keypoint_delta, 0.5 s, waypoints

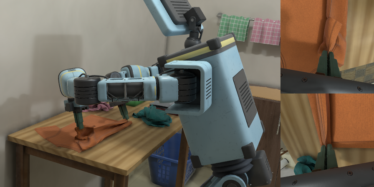R -23 624 1831, 39 90 -18, -82 43 38, 3. L -217 588 1559, 23 97 -10, 71 -24 -67, 4. Base. Camera 1461, 2 26 97, 100 -8 0

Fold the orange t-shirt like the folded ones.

R538486484463518515469508513 L563468467467511522468503510 B500500500
